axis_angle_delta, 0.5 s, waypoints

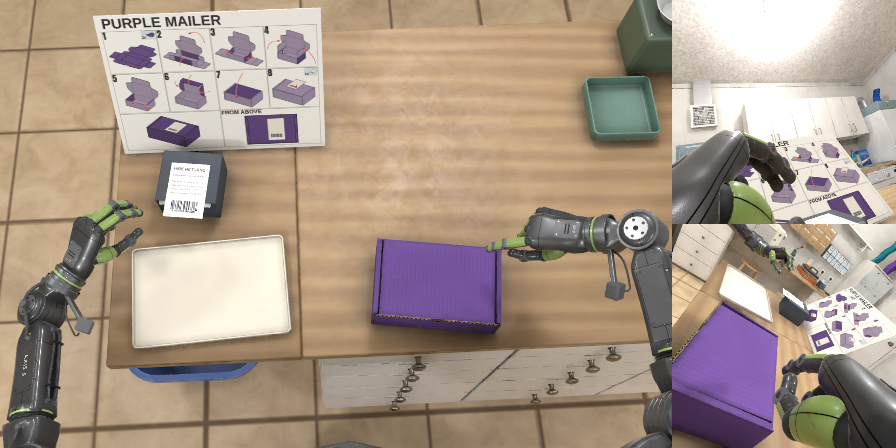R 569 -181 1030, 0 26 -97, 4 97 26, 0, tips 33 78 94, 29 110 121, 5 40 64, -10 38 59, -22 37 55. L 468 520 1036, 73 -55 -41, -53 -8 -85, 31, tips 15 -25 124, 24 -71 125, 6 -71 125, -10 -40 66, -21 -39 60. Base. Camera 62 58 2286, 36 8 -93, 22 -98 0

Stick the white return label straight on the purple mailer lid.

right position: 0.0 0.0 0.0; rotation: -0.96 -0.15 -0.24 0.4; thumb: 0.0 0.1 -0.1; index: 0.0 0.0 0.0; middle: 0.0 0.0 0.0; ring: -0.1 0.0 0.0; little: 0.0 0.0 0.0
left position: 0.6 -0.5 -2.1; rotation: -0.50 -0.86 0.08 0.7; gripper: 2.5; thumb: 0.0 -0.2 0.0; index: 0.0 0.4 0.0; middle: 0.0 0.4 0.0; ring: 0.0 0.0 -0.1; little: 0.0 0.0 -0.1
base: 0.0 0.0 0.0
